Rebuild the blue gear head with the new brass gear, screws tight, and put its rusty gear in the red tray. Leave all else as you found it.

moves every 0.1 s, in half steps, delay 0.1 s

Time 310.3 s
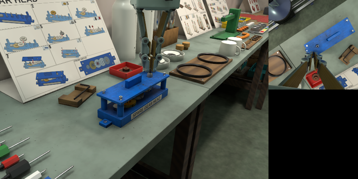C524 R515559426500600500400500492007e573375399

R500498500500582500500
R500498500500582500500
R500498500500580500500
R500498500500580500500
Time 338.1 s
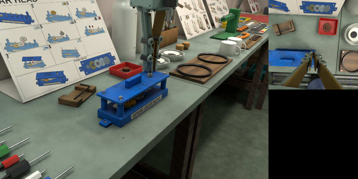C524 R515558426500600500578500563007e573375398

R500500500500582500500
R500500500500582500500
R500500500501580502500
R500500500501580502500
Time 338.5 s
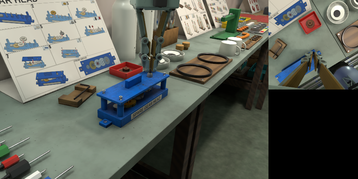C524 R515558426500600500600500507008e573375399

R500500500500580500500
R500500500498582501500
R500500500498582501500
R500500500500580500500
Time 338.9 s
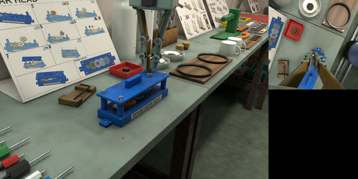C524 R515558426499600500585500448007e573375399

R500500500499580498500
R500500500500582500500
R500500500500580500500
R500500500500580500500
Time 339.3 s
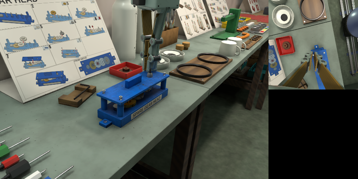C524 R515558426500600500540500408008e573375399

R500500500500580500506
R500500500500560500500
R500500500500526500500
hold
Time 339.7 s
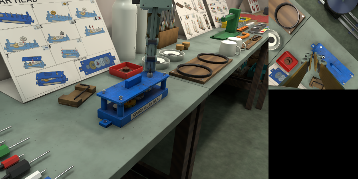C524 R515558426500600500491500400013e573375399

R500500500
R500500500500500500500
hold
R500500500
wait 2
R500498500500488500500
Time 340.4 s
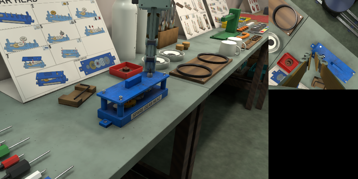C524 R515558426500600500491500400014e573375399

R500494500500468500500
R500488500500448500500
R500484500500430500500
R500484500500420500500
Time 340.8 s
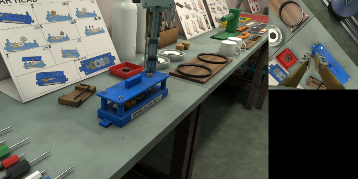C524 R515557426500600500520500402014e574373398

R502486499500418500500
R503492498500420500500
R507496495500420500500
R508500494500420500500
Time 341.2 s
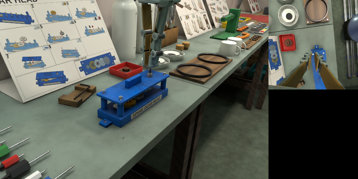C524 R515554426500600500573500431014e575371398

R508500494500420500500
R507502495500420500500
R505500494500420500500
R507500493500420500500
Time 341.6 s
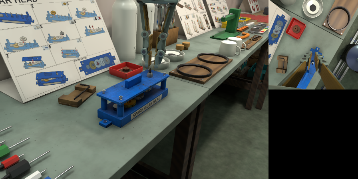C524 R517554425499600500599501485014e575370397

R508500494500420500500
R508500497502420499500
R507500495502420499500
R507500493500420500500
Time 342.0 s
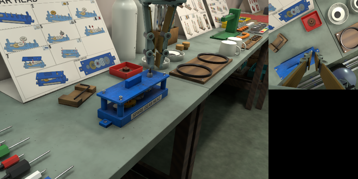C524 R518554423500600500589500545014e575369397

R508500494499420498500
R507498495499420498500
R507498495500420500500
R507500495500422500500
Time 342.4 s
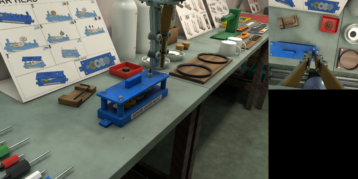C524 R520554422500600500548500588014e576368396

R507500495500420500500
R508502494500420500500
R508500494500420500500
R508500494500420500500
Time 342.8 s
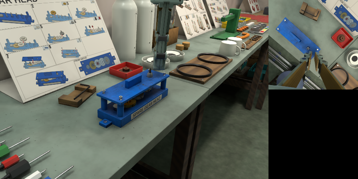C524 R522554421500600500489500599014e576368396

R507500495500420500500
R507500495500420500500
R507500495500420500500
R508500494502420499500
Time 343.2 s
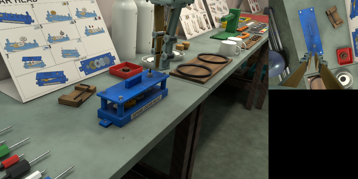C524 R523554420499600500434500575014e576367396

R508500494502422499500
R508500494500420500500
R507502495500422500500
R505502497500426500500
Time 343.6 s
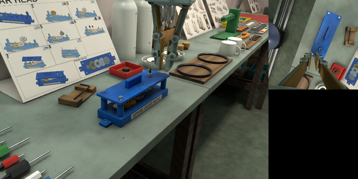C524 R525554419499600500403499524014e577366395

R502506496499430498500
R502508499499434498500
R500508500500438500500
R500506500500440500500
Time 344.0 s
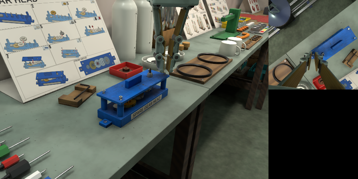C524 R525556418500600500404500473014e576367395

R500506500500448500500
R498508501500460500500
R500506500500470500500
R500504500500478500500
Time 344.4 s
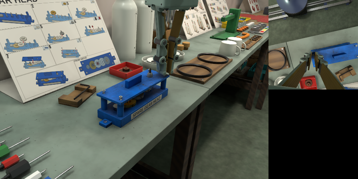C524 R525557418500600500420500440014e575368395

R500504500501482502500
R500504500501484502500
R500502500500488500493
R500500500500494500500
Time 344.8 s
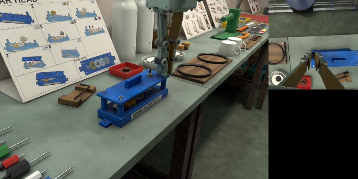C524 R525558418500600500429500430014e575369395

R498500501500498500500
R500500500
hold
hold
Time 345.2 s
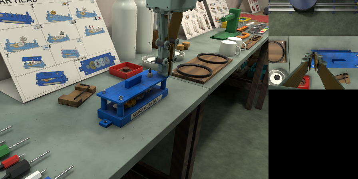C524 R525558418500600500430500429007e575369395

hold
hold
R500502500
R500502500500506500500
R500502500500534500500
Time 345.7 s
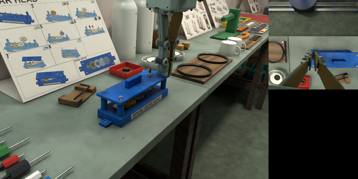C524 R525558418500600500429500430007e575369395

R500502500500564500500
R500502500500578500500
R500502500500582500500
R500502500500582500500
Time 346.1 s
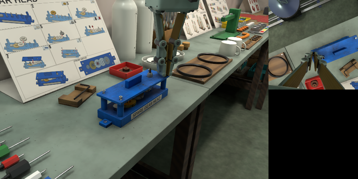C524 R525558418500600500403500476007e575369395

R500502500498582501500
R500502500498582501500
R500502500500582500500
R500502500502580499500
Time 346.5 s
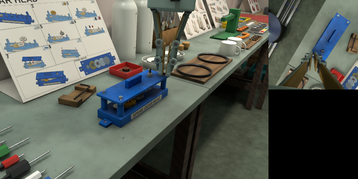C524 R525558418499600500407500537007e575369396

R500502500500580500500
R500502500498580501500
R500502500497580499500
R500502500499580498500
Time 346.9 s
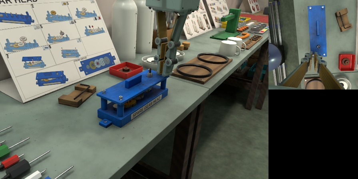C524 R525558418499600500445500584007e575369396

R500502500500582500500
R500502500500582500500
R500502500500580500500
R500502500500580500500
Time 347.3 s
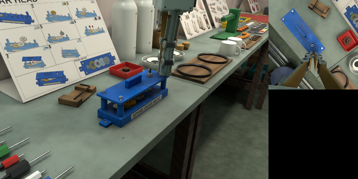C524 R525558418500600500503500600007e575369395

R500502500500580500500
R500502500499580498500
R500502500499580498500
R502502499500582500500
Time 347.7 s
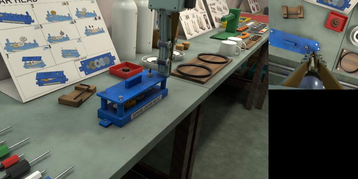C524 R525558418501600500560500580007e575369395

R502502499501582502500
R502502499500580500500
R500502500498580501500
R500502500498582501500
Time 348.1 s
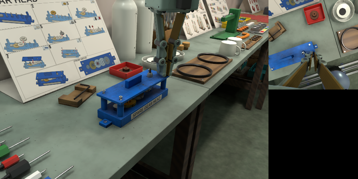C524 R525558418500600500595500531007e575369395

R500502500500580500500
R500502500499580498500
R500502500499580498500
R500502500500582500500
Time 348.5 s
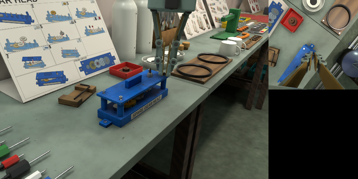C524 R525558418500600500596500470007e575369396

R500502500500582500500
R500500500498580501500
R500500500498580501500
R500500500500580500500
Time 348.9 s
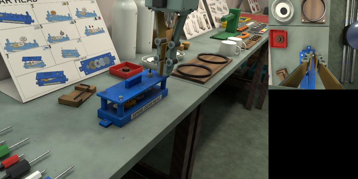C524 R525558418500600499561500420007e575369396

R500500500502580499500
R500500500500580500500
R499500498500582500506
R500500500500560500500
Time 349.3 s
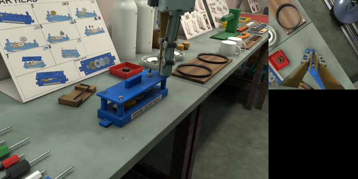C524 R525558418500600500504500400007e575369396

R500500500500526500500
hold
hold
hold
R500500500500494500500
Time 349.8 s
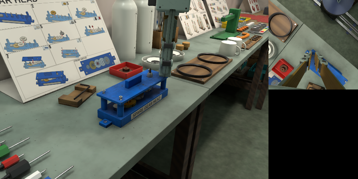C524 R525558418500600500492500400014e575369396

R500500500500466500500
R500500500500434500500
R500500500500420500500
R500500500500418500500
